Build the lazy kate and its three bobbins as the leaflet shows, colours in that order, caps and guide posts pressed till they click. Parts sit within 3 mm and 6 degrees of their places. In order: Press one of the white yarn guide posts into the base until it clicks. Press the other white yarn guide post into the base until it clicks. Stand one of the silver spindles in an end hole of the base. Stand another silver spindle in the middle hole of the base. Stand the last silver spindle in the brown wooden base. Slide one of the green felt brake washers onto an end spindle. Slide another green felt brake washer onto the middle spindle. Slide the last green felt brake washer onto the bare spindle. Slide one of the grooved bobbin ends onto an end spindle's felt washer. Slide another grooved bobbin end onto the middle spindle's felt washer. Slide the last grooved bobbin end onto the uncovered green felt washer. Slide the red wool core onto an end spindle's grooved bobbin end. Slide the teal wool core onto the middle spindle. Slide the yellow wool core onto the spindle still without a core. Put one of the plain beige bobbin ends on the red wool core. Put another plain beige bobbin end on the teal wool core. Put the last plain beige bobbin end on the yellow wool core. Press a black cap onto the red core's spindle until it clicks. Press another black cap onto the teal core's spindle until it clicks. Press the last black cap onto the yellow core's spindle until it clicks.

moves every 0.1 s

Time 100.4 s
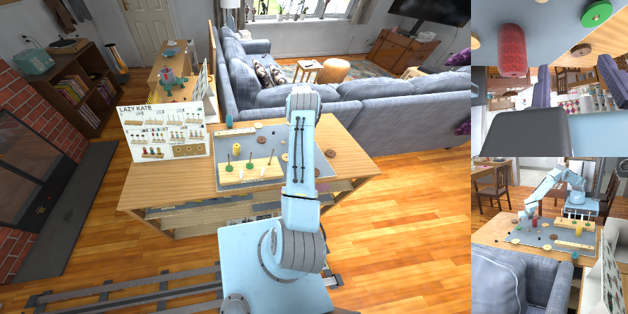C551 R599656413538585463569500572055e556577362 E490552

R529518515500495500500
R518515510
R511510506
R505505503
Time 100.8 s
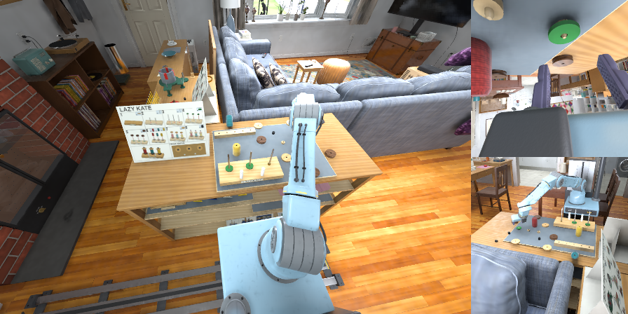C551 R609662418540585464566500575055e562588365 E490552

hold
hold
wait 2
R499504500
R499508500
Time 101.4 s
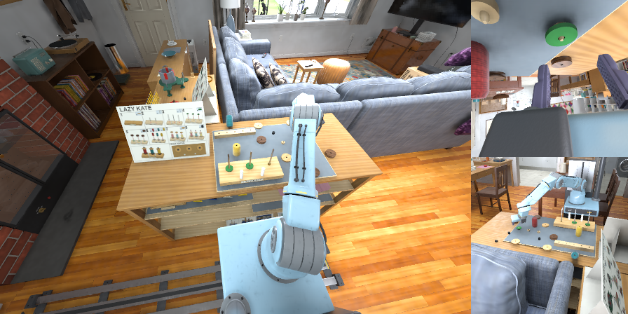C551 R609663418540585465566500575055e563589365 E490552

R499512499
R500514499
R500514500
R500513500
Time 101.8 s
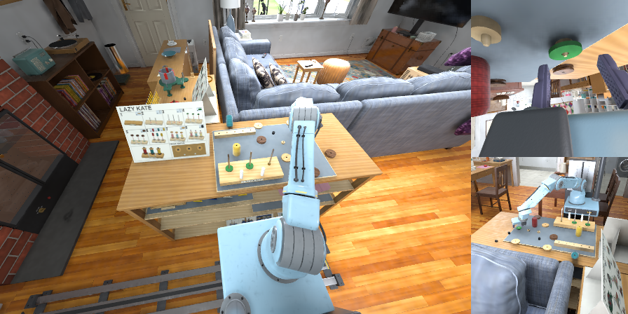C551 R609669418540585465566500575055e563592366 E490552

R500510500
R500508500
R501504501
R501501501
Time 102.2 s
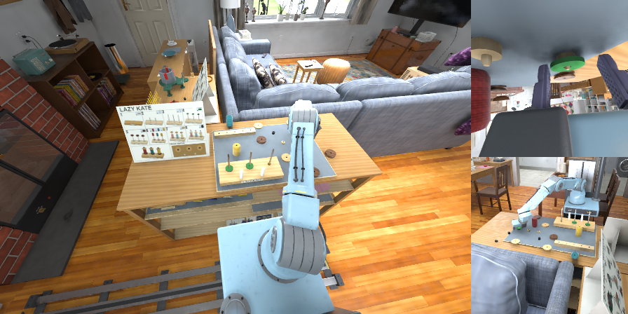C551 R609672418540585465566500575055e563594366 E490552

R501500501
hold
hold
R500500500500500500475
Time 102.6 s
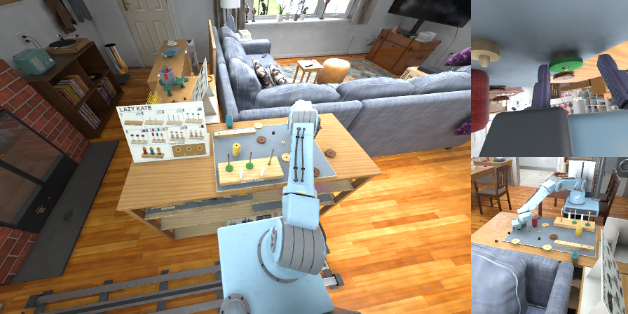C551 R609672418540585465566500575055e563595366 E490552

hold
hold
hold
hold
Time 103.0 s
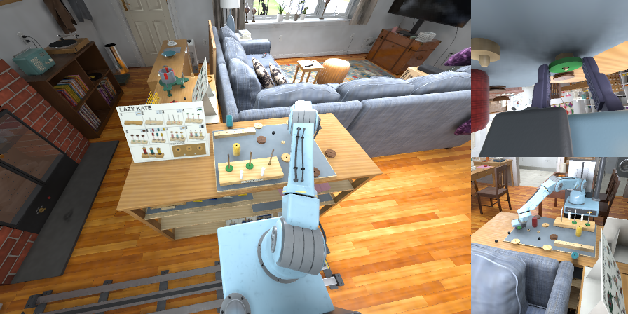C551 R609672418540585465566500575038e563595366 E490552

hold
R500499500
R500495500
R500490500
R497481498
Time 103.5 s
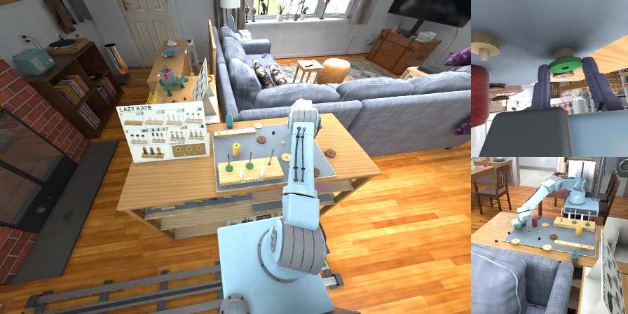C551 R609670418540585465566500575038e563593366 E490552

R493473496500501500500
R482469489500505500500
R471470483500509500500
R465472479500511500500
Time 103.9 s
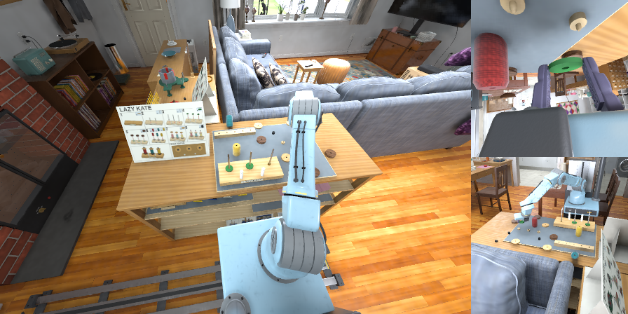C551 R602658414537585463571500570038e558580363 E490552

R462474477500512500500
R460476476499513500500
R459477476499513500500
R459479476500513500500
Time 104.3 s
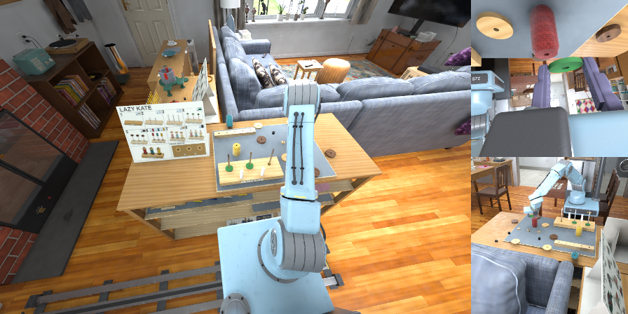C551 R585647404530585456583499556038e549565357 E490552

R459480476500513500500
R458481476499513501500
R458482476499513501500
R457483475500514500500
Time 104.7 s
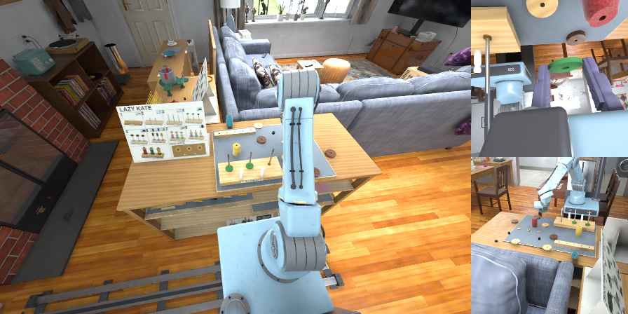C551 R567639393521585452592500539038e541553350 E490552

R457484475500514500500
R457485475499513500500
R458487476499512501500
R462490479500509501500
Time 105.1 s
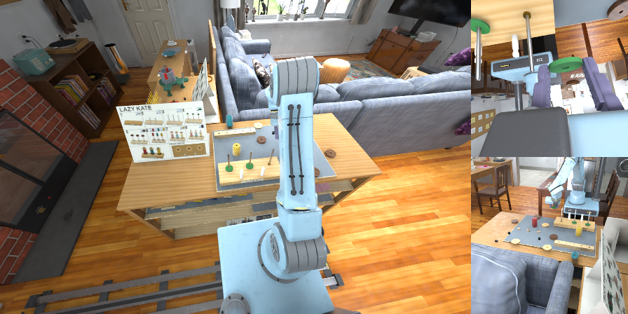C551 R549632382511585448598500521038e534544341 E490552

R469494483500506500500
R478498488499504500500
R487500493
R494500496
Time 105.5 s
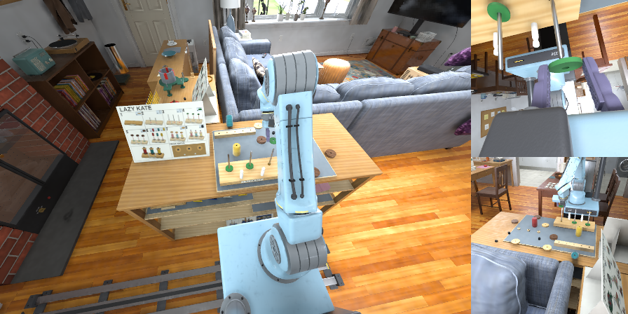C551 R539631377508585447599500515038e530541337 E490552

hold
hold
hold
R501501496
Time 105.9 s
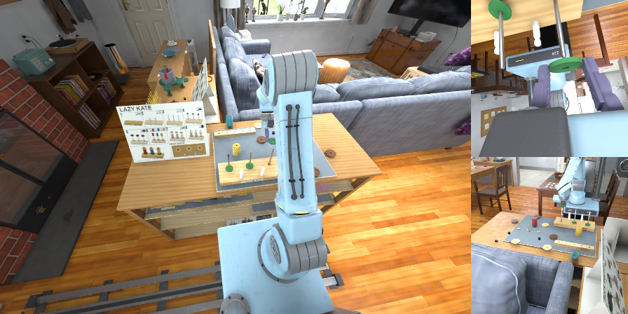C551 R538631376508585447599500515038e530540337 E490552

R501502490500500499500
R502505485
R503508483501499498500
R503510488
